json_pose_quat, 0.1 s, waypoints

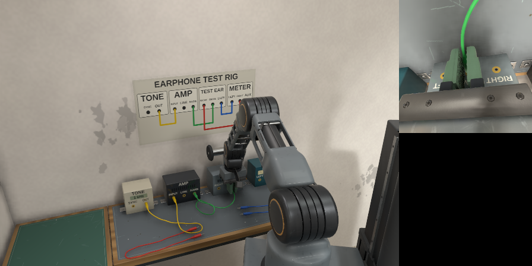R 254 -522 823, 5 -8 -100, 88 48 0, 8. Base. Camera 170 579 1526, 18 -91 -38, -98 -18 -3
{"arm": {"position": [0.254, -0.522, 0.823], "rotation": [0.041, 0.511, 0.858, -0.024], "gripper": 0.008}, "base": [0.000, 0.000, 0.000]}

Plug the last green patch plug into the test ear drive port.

{"arm": {"position": [0.259, -0.529, 0.824], "rotation": [0.041, 0.514, 0.856, -0.028], "gripper": 0.000}}
